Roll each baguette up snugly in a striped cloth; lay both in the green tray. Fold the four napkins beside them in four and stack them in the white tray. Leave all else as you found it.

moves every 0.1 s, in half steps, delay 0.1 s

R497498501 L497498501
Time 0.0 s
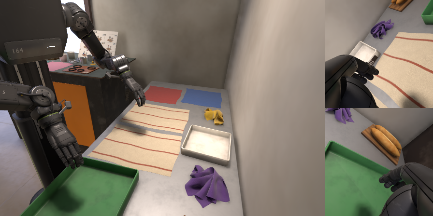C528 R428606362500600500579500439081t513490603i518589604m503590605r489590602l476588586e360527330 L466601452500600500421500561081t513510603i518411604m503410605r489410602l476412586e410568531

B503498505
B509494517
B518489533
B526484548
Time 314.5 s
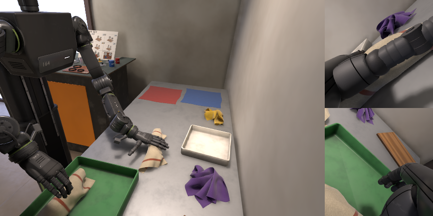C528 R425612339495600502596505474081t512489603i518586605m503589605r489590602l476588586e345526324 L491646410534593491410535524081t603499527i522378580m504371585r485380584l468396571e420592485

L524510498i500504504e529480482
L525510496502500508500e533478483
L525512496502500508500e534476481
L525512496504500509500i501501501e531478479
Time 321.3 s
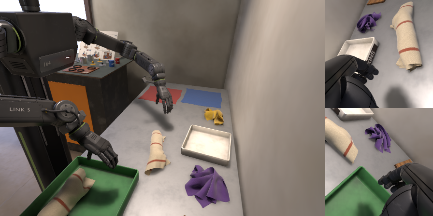C528 R453613367498600500599502485081t513491604i517585605m503588605r489588602l476587586e376537324 L502615465495600508450491586081t513511603i518411604m504410605r489409602l476412586e448556540

R580502584499490497500
R582500585499492497500
R580502584499492495500
R579502586499492495500e592520557
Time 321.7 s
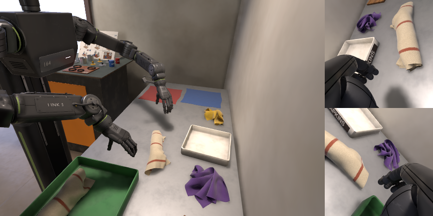C528 R467614381499600500599501490081t513491604i517585605m503588605r489588602l476587586e393542331 L502615465495600508450491586081t513511603i518411604m504410605r489409602l476412586e448555540

R579502583500490496500e589516562
R577504582500490496500e584514566
R576506580500490496500
R570514574500492496500
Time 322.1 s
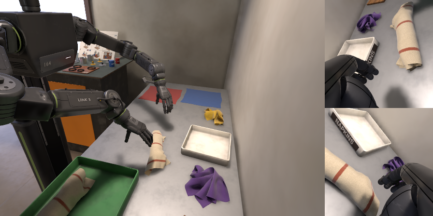C528 R481615395501600500600499495081t513491604i517585605m503588605r489588602l476587586e408545340 L502615465495600508450491586081t513511603i518411604m504410605r489409602l476412586e448556540

R563522567500492496500
R553532559
R545540550499494497500
R536548537
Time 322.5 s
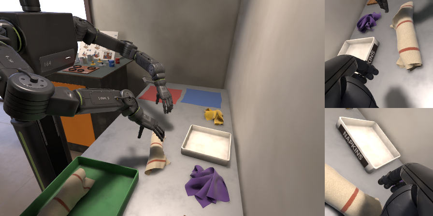C528 R491619406502600500600498499081t513491604i517585605m503588605r489588602l476587586e418548352 L502615465495600508450491586081t513511603i518411604m504410605r489409602l476412586e448556540

R527550530499496497500
R517552519e515524541
R510552511501498498500e509524536
R504552505
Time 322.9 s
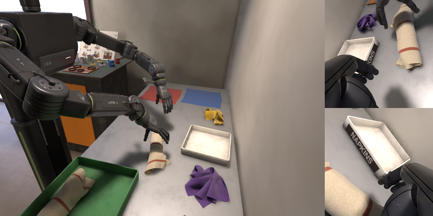C528 R496628411503600500600497502081t513491604i517585605m503588605r489588602l476587586e422553361 L502615465495600508450491586081t513511603i518411604m504410605r489409602l476412586e448556540

R500548500
R498542499
R497536498
R497526501
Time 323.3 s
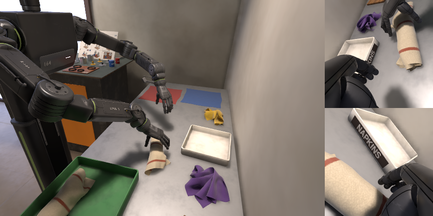C528 R497636412503600500600497502081t513491604i517585605m503588605r489588602l476587586e422558365 L502615465495600508450491586081t513511603i518411604m504410605r489409602l476412586e448555540

R497518501
R498508499
hold
hold
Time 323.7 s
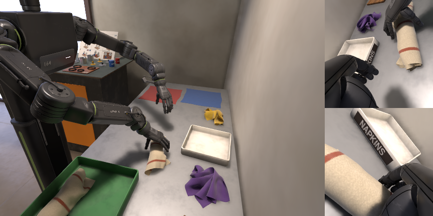C528 R497639412503600500600497502081t513491604i517585605m503588605r489588602l476587586e422560367 L502615465495600507450491586081t513511603i518411604m504410605r489409602l476412586e448555540

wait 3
R497498498
hold
hold
R497498498
hold
hold
Rt500507501i500497500m500495500r500495500l500498501
Ri500497500
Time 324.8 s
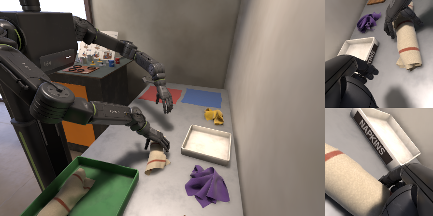C528 R497639412503600500600497502081t513492604i517585606m503587605r489588602l476587586e422560366 L502615465495600507450491586081t513511603i518411604m504410605r489409602l476412586e448555540

Rt500506500i500499499m500495500r500495500
Rt500504500i500502499m500495500r500495500
Rt500503500m500495500r500495500
Rt500504500i500504498m500495500r500495500l500502499
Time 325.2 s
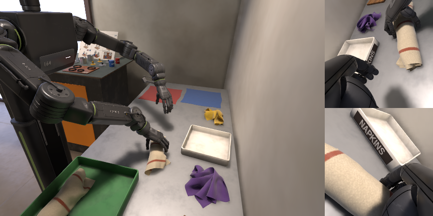C528 R497639412503600500600497502067t513500605i517579607m503580605r489580602l476585587e422560366 L502615465495600507450491586081t513511603i518411604m504410605r489409602l476412586e448555540

Rt500504500i500508498m500495500r500495500l500503498
Rt500504500m500495500r500495500l500502499
Rt500504500m500495500r500495500
Rt500504500m500495500r500495500
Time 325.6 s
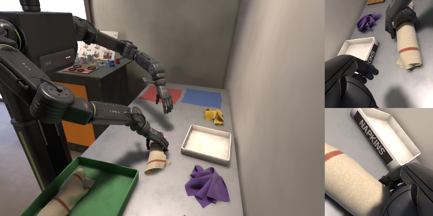C528 R497639412503600500600497502063t513504605i517586605m503574605r489574602l476588586e422560366 L502615465495600507450491586081t513511603i518411604m504410605r489409602l476412586e448555540

Rt500504500m500495500r500495500
Rt500504500m500495500r500495500
Rm500495500r500495500
Rt500499500m500495500r500495500
Rm500495500r500495500
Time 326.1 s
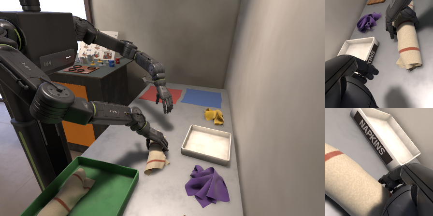C528 R497639412503600500600497502062t513505605i517587605m503571606r489570602l476588586e422560366 L502615465495600507450491586081t513511603i518411604m504410605r489409602l476412586e448555540

Rm500494500r500495500
Rt500501500m500494499r500495500
Rt500501500m500494499r500495500
Rm500494499r500494500
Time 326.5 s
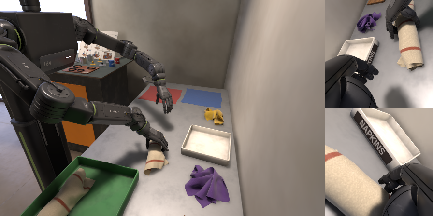C528 R497639412503600500600497502064t513500604i517587605m503566606r489566603l476588586e422560366 L502615465495600507450491586081t513511603i518411604m504410605r489409602l476412586e448555540

Rm500494500r500494499
Rr500494499
Rt499503500m500494499r500494499
Rm500498499r501500500
Rt499510501i500497501m500496499r501506499
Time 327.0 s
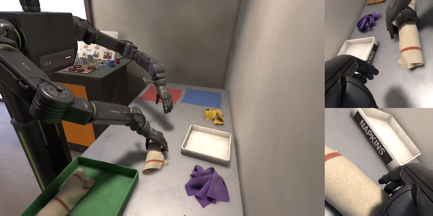C528 R497639412503600500600497502065t514499604i517587605m503564606r489563603l476588586e422560366 L502615465495600507450491586081t513511603i518411604m504410605r489409602l476412586e448555540

Rt500517501i500493502m501494498
Rt500521500i500491502m501492498l500499500
hold
Rr500499500
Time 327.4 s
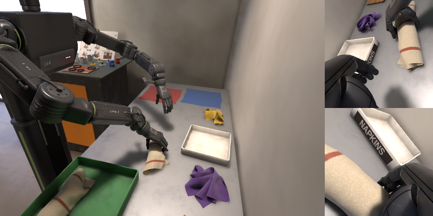C528 R497639412503600500600497502058t513503605i517579607m503569606r490569602l476586586e422560366 L502615465495600507450491586081t513511603i518411604m504410605r489409602l476412586e448555540

Rr500498500l500501500
R498500499l501485506
Rl501499501
Rr500498500
Rl500494502
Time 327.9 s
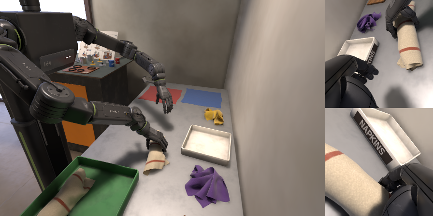C528 R497639412503600500600497502057t513504605i517577607m503569606r490569602l477579590e422560366 L502615465495600507450491586081t513511603i518411604m504410605r489409602l476412586e448555540

Rl500501500
Rl500501500
Rl500495502
Rl500499500
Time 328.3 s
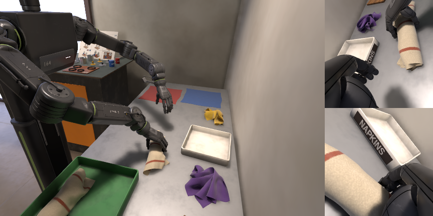C528 R497639412503600500600497502057t514504605i517577607m503569606r490569602l476582589e422560366 L502615465495600507450491586081t513511603i518411604m504410605r489409602l476412586e448555540

hold
Rl500499501
Rl500498501
hold
Rl500497501
Ri500499500l500499500
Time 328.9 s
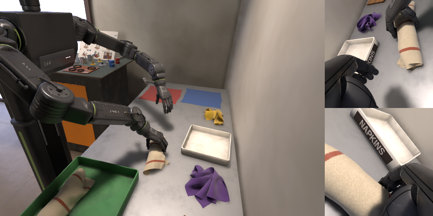C528 R497639412503600500600497502057t514504605i517577607m503569606r490569602l477577591e422560366 L502615465495600507450491586081t513511603i518411604m504410605r489409602l476412586e448555540

Rl500499500
Rl500499500
Rt500517499
Rl500498500
hold
R498496499m500487497
